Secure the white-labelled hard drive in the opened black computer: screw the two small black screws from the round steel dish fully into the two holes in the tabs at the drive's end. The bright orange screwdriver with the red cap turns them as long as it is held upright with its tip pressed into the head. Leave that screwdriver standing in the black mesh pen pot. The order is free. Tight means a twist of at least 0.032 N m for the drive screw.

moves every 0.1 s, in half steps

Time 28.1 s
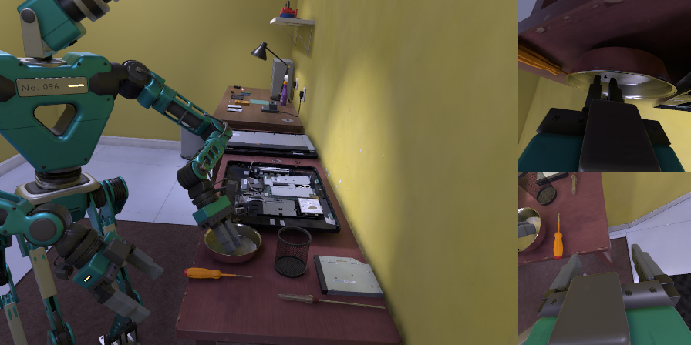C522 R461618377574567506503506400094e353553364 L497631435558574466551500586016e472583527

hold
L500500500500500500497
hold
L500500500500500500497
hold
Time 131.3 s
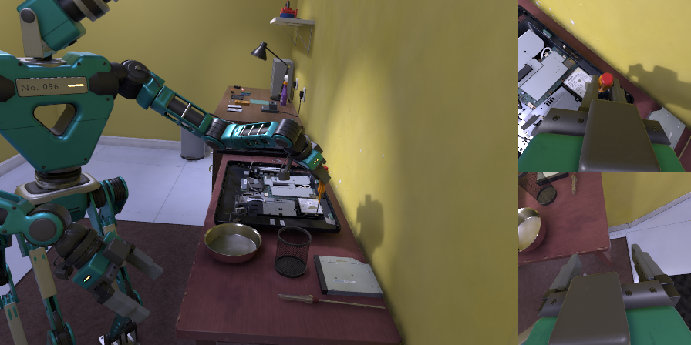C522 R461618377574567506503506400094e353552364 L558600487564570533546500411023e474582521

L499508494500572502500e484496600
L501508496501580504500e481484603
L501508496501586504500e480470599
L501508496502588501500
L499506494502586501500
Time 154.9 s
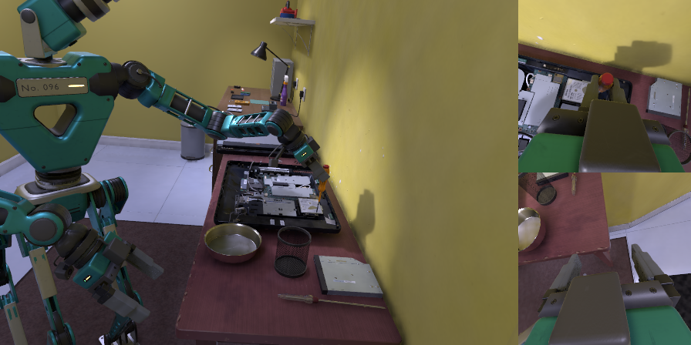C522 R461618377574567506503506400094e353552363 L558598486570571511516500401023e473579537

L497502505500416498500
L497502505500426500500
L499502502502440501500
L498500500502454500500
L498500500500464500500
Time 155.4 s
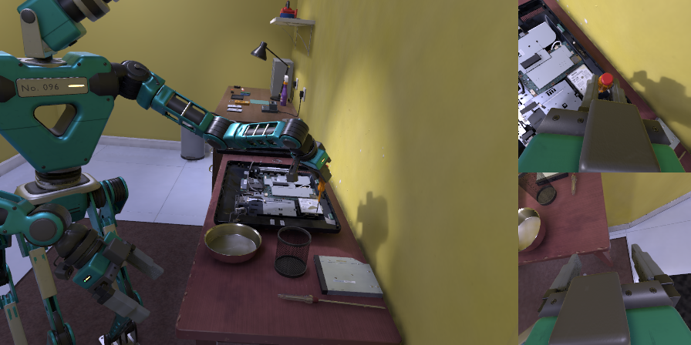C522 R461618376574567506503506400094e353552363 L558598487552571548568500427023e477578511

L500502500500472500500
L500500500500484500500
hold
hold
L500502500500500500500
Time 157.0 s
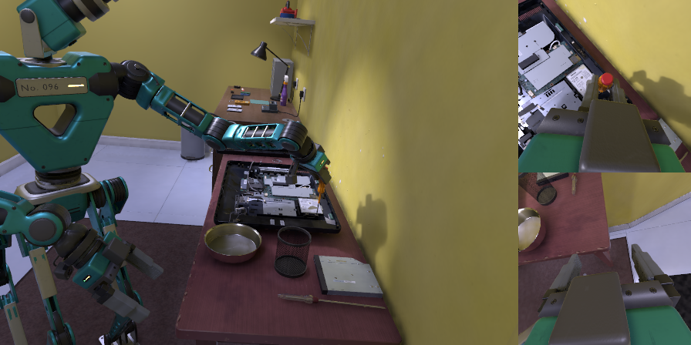C522 R461618376574567506503506400094e353552364 L558600487556570544562500422023e476579513

L499510496500550502500
L499508494500562502500
L499508496501572504500e482496601
L501508496501580504500e482480607
L501508496501586504500
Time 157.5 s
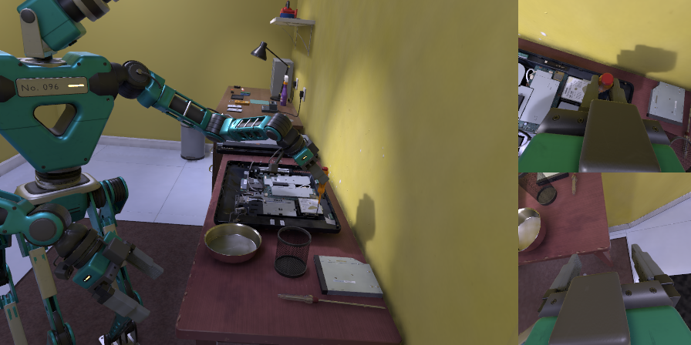C522 R461618377574567506503506400094e353552364 L558600487571570504505500400023e472580538

L501506496500588502500
L501506496500586502500
L499508496502580501500
L497508497502574500500
L496510499500568500500
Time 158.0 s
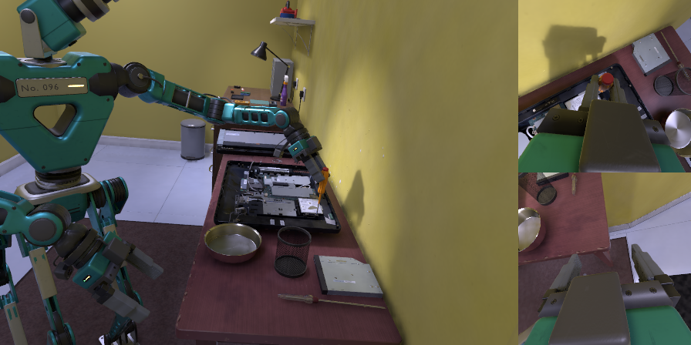C522 R461618376574567506503506400094e353552363 L558600486553571453434500425023e469570553

L496510501500560500500
L496510501502550500500
L498510500502540500500
L498510500502530500500
L499510502502524501500
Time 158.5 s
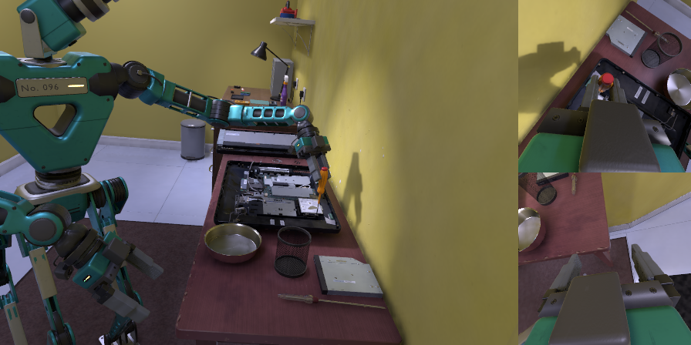C522 R461618376574567506503506400094e353552363 L557600486530570435409500458023e473571546

L500508500502516501500
L500500500
L500496498502498500500
L500494498502490500500
L501494498502480500500
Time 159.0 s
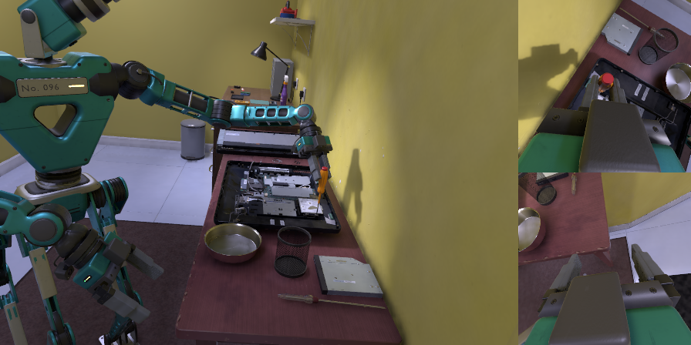C522 R461618377574567506503506400094e353552363 L557599485526571434407500463023e474570545

L502496500500470500500e487494532
L504496499500460500500
L504496501500446500500
L504496499500436502500e489494523
L504496501498430500500e493522496
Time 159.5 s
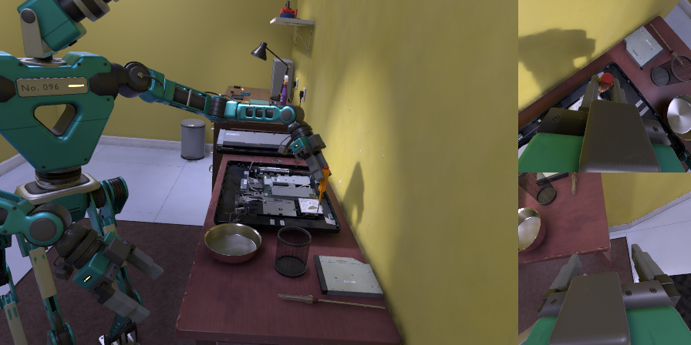C522 R461618377574567506503506400094e353552363 L558598485551571452431501427023e470568553

L505496503498424500500
L501498506500414500500
L499498506500404500500
L497500505500402498500
L497502505500406498500
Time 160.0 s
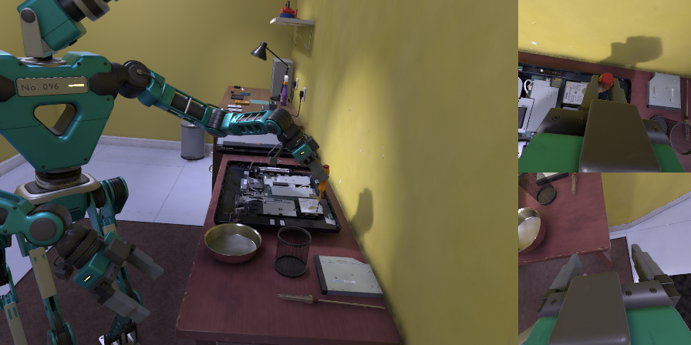C522 R461618377574567506503506400094e353552364 L558598486570571505507500400023e473578537

L499502504500416500500
L499502504500426500500
L499500502500440500500
L498500500502454500500
L499500502502464500500
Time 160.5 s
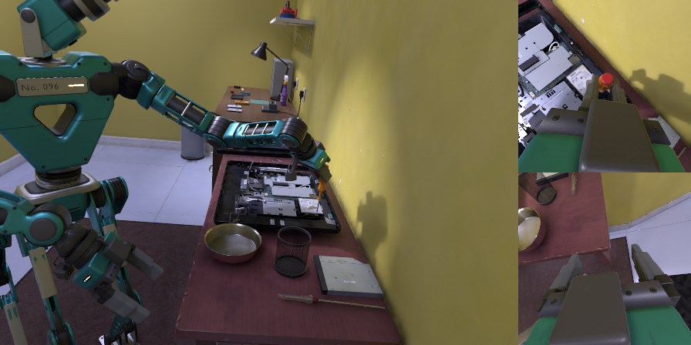C522 R461618376574567506503506400094e353552364 L558598487555571544563500422023e477577511

L498502500500472500500
L500502500500484500500
L500500500
hold
hold
hold
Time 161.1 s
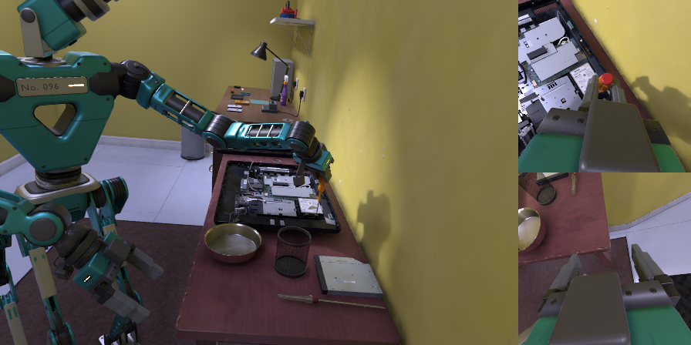C522 R461618376574567506503506400094e353552364 L558598487547570554575500434023e477575505

L500504500
L500506502
L502508501
L503506503
L500508500498508500500
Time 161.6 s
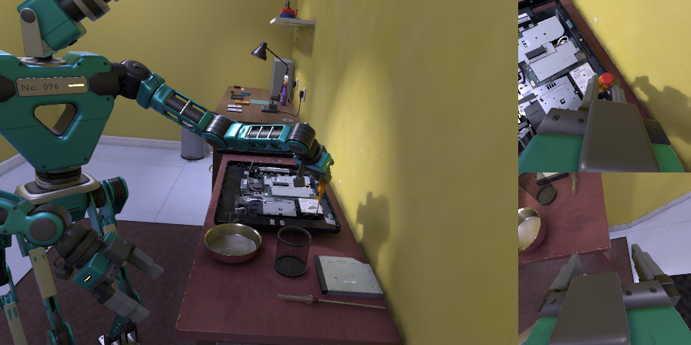C522 R461618377574567506503506400094e353552364 L558600488547570554575500434023e477575505

L500510500500518500500
L500510498500526500500
L500510498499532502500
L500510498499542502500
L499510496500552502500
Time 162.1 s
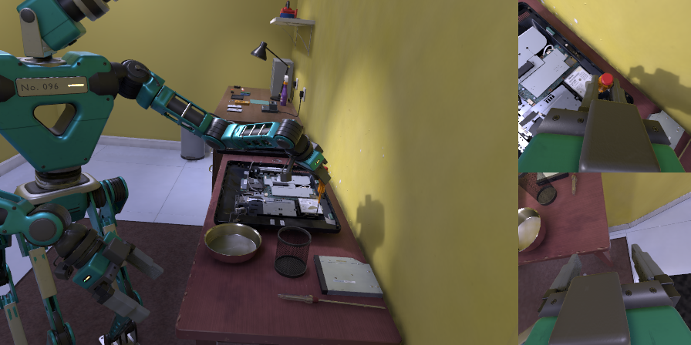C522 R461618377574567506503506400094e353552364 L558600487562570536551499414023e475580517

L499510494500562502500e486508590
L499508496500570502500e484494600
L501508496501580504500
L501508496501586504500
L501508496502588501500
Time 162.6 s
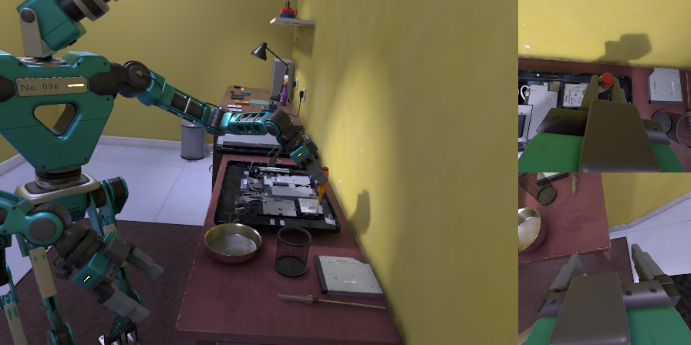C522 R461618377574567506503506400094e353552364 L558600486569571486481500402023e471577544

L499508496502586501500
L499508496502580501500
L497508497502576500500
L496510499502568500500
L496510501500560500500
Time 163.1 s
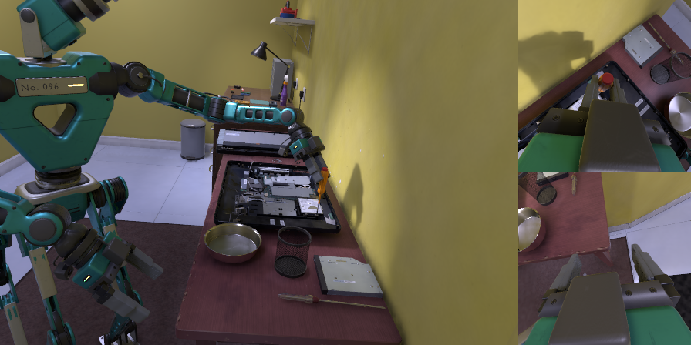C522 R461618376574567506503506400094e353552364 L557600486544570444421500438023e469569553

L497510503502550500500
L499512502502540500500
L499512502502530501500
L498512500504524501500
L498508500504516501500
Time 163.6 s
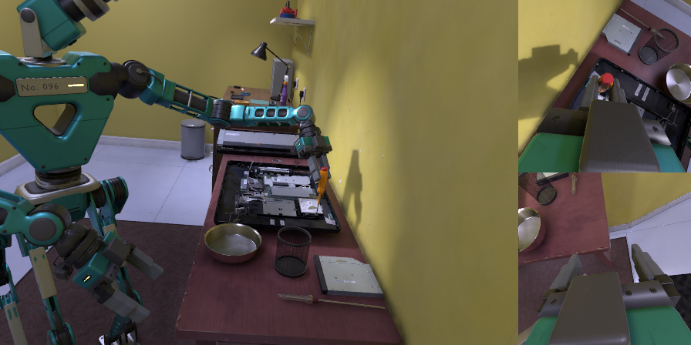C522 R461618376574567506503506400094e353552364 L557600486525570433406500465023e473570545

L500500500
L500496500502498501500
L500494498502490500500
L502494500502480500500
L502496500500470500500
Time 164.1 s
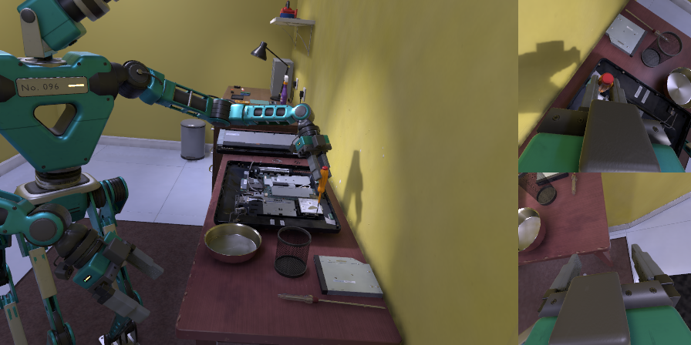C522 R461618377574567506503506400094e353552364 L557599485531571437410500456023e473570546

L502496500500460500500e483488541
L504496499500446500500
L504496499498436500500e489494523
L504496501498430500500e493524496
L505496503498424500500
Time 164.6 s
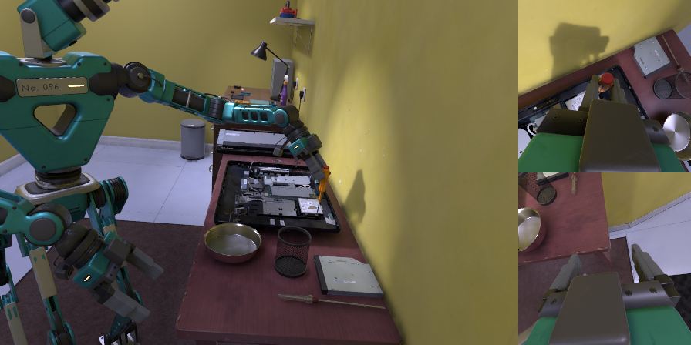C522 R461618377574567506503506400094e353552363 L558598485557571459442500419023e469570553

L501498506500414500500
L497500507500406500500
L497500505500402500500
L499502504500406500500
L499502504500416500500
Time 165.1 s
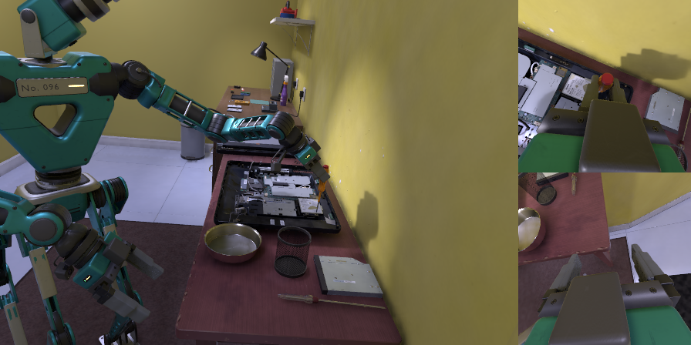C522 R461618376574567506503506400094e353552364 L558598487567571522531500405023e474580531

L499502504500426500500
L499500502502440500500
L498500500502454500500
L498500500500464500500
L498500500500472500500
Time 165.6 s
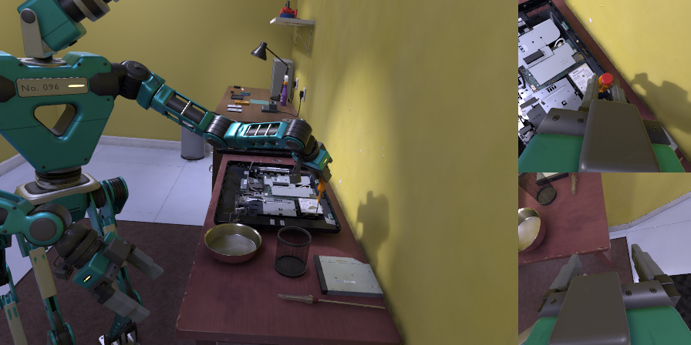C522 R461618376574567506503506400094e353552363 L558598487549571551572500431023e477576508

L500500500500484500500
L500502500500494500500
hold
L500500500
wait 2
L500504500
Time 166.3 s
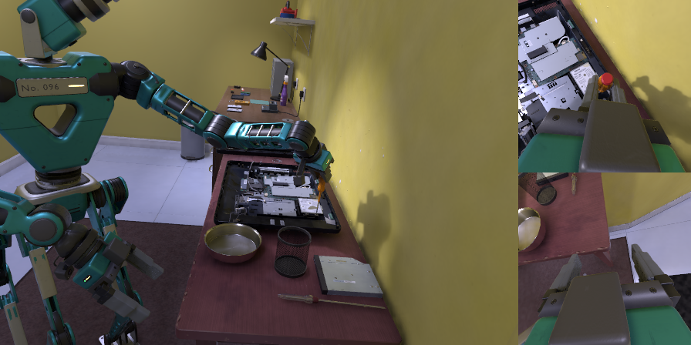C522 R461618377574567506503506400094e353552363 L557598487546571553576500435023e478575505

L500506502
L502508501
L503506503
L500508502500508500500
L500510500500518500500
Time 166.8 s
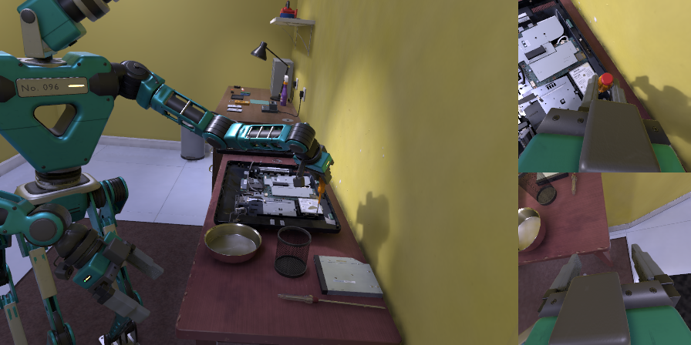C522 R461618376574567506503506400094e353552364 L558600488548571552574500433023e477576506

L500510498500526500500
L500510498500532502500
L499510496500542502500
L499510496499552502500
L499510496499562502500
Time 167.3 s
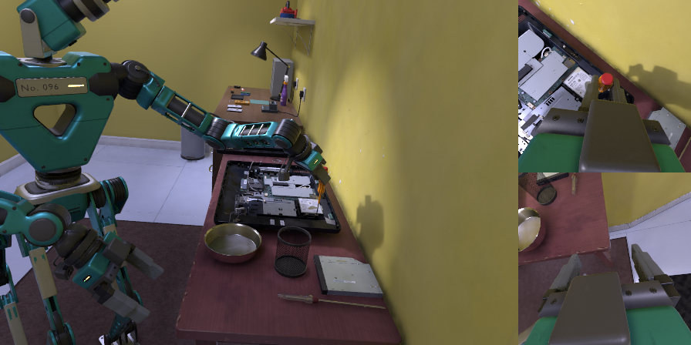C522 R461618377574567506503506400094e353552364 L558600487564570533546500411023e475581521

L499508496501572504500e483494603
L501508496501580504500e482478607
L501508496501586504500e479466604
L501508496502588501500
L499508496502586501500
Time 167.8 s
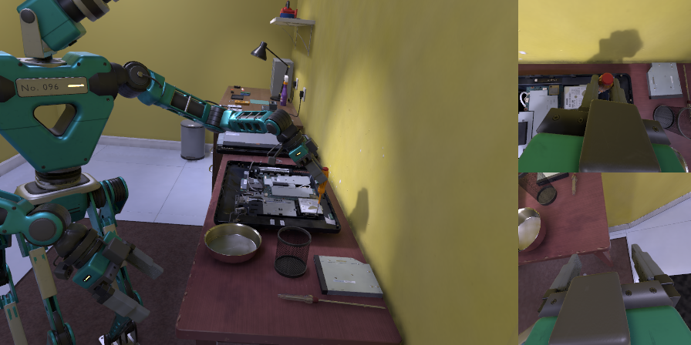C522 R461618377574567506503506400094e353552363 L558600486568570480472500404023e470574549

L499508496502580501500
L497508497502574501500
L496510499500568500500
L496510501500560500500
L496512501502550500500
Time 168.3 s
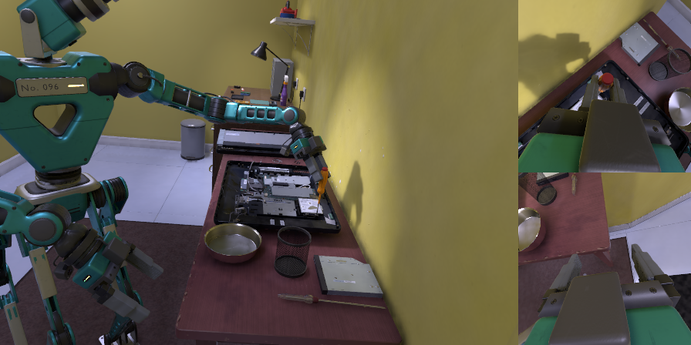C522 R461618377574567506503506400094e353552363 L557600486541570441418500442023e470570552

L496512501502540500500
L499512502502530501500
L499512502502524501500
L498508500504516501500
L500500500504508501500
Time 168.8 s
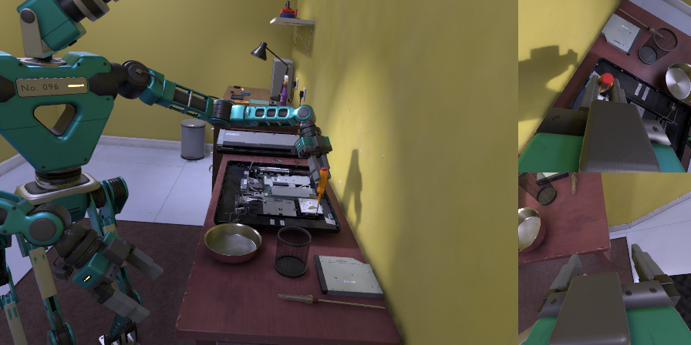C522 R461618376574567506503506400094e353552364 L557600486524570433406500466023e474570544

L500496500502498501500
L500494498502488500500
L501494498502478500500
L502496500500470500500
L502496500500460500500
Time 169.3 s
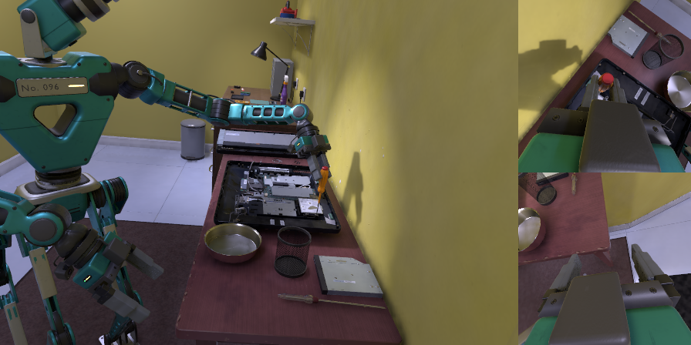C522 R461618376574567506503506400094e353552363 L557599485533571438412500453023e472570549

L504494501500446500500e486480538
L504496499500436500500e491488523
L504496499498430500500e495520495
L505496503498426500500
L504498507498416500500
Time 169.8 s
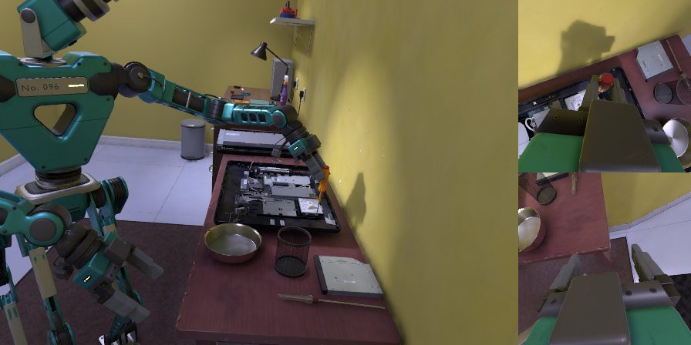C522 R461619376574567506503506400094e353552364 L558598486563571468454500411023e470571551

L499498506500404500500
L497500505500402500500
L497502505500406498500
L497502505500416498500
L499502502500426500500
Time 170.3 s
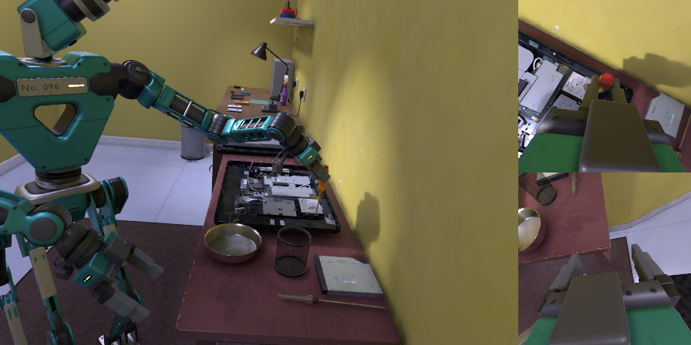C522 R461618377574567506503506400094e353552364 L558598487565571527539499408023e475580525

L499500502500440502500
L498500500502454500500
L498502500502464500500
L500502500500472500500
L500500500500484500500
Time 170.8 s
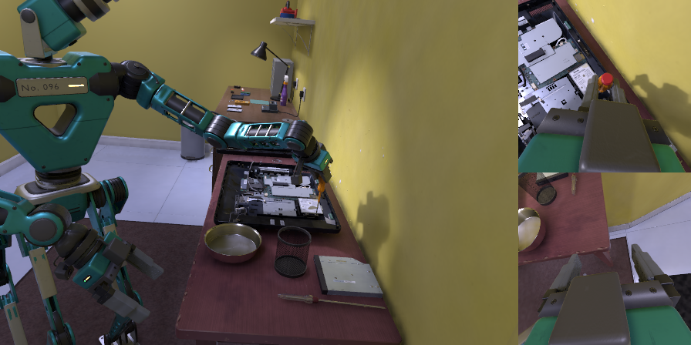C522 R461618376574567506503506400094e353552364 L558598487548571552574500433023e478575506

hold
hold
hold
hold
L500504502
L502506501
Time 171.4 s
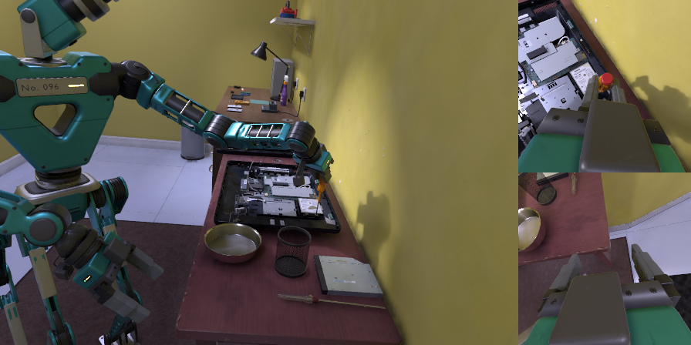C522 R461618377574567506503506400094e353552364 L557599487547571553575500434023e478575505

L502506501
L502506501
L500508502500508500500
L500510500500518500500
L500510498500526500500
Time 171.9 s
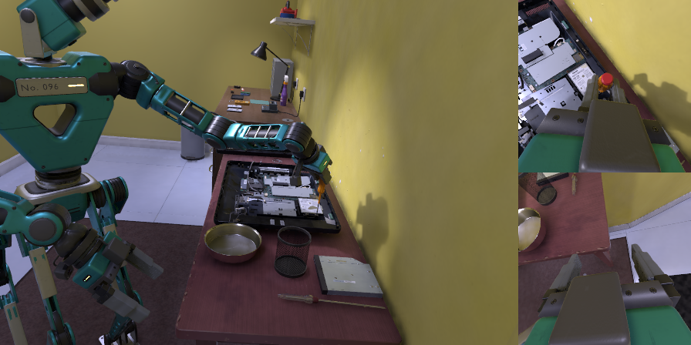C522 R461618377574567506503506400094e353552364 L558600488552570549569500428023e477577508

L500510498500532502500
L500510498499542502500
L499510496499552502500
L499510496500562502500
L499508494500572502500e482494601
